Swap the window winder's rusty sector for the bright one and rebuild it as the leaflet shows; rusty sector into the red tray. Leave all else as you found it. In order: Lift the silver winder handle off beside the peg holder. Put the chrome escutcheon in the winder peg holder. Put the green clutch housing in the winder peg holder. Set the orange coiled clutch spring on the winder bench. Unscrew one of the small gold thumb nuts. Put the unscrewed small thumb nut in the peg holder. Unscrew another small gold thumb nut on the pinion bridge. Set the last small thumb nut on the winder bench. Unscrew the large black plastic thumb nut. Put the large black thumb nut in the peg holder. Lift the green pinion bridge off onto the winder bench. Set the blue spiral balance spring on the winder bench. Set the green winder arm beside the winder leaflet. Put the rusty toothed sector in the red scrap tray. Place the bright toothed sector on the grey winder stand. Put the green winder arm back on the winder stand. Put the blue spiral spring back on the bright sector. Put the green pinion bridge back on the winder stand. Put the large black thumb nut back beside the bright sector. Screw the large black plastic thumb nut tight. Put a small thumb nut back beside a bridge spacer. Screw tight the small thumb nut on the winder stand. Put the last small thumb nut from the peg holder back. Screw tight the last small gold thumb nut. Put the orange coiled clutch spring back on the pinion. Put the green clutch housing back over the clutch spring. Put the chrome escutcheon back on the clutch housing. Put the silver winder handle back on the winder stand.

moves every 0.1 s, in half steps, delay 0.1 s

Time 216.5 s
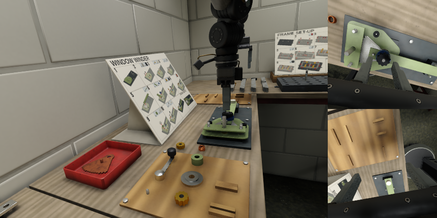C517 R580525462500600500591500458100e636434474 L546544391500600500534500594043e519438351

L424504456500424500500
L407536448500410500500
L407544448500410500500
L409548449500410500500
L411546449500412502500
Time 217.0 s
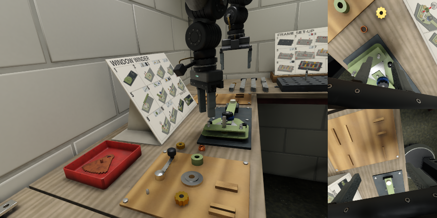C517 R580525462500600500591500458100e636434474 L526548379501600500465500594043e504440337

L417544451500416502500
L424540456500422500500
L440532466500438500500
L460520479500460500500
L480510489500480502500
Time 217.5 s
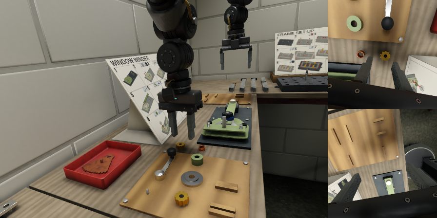C517 R580525462500600500591500458100e636434474 L507558368501600500415501552043e492452322

hold
hold
hold
hold
L500512500500500500491
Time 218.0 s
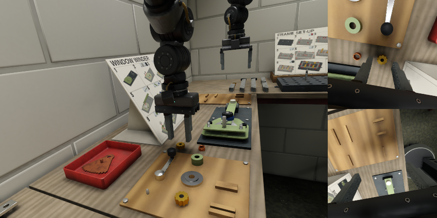C517 R580525462500600500591500458100e636434474 L505558368500600500412500548043e491453320

L502526500
L502532500e500518508
L500528500
L500516500
hold
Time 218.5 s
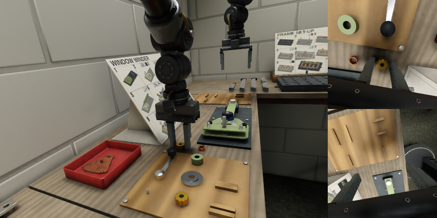C517 R580525462500600500591500458100e636434474 L505564368500600500412500547034e491456322

hold
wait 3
L500500500500502500466
hold
hold
hold
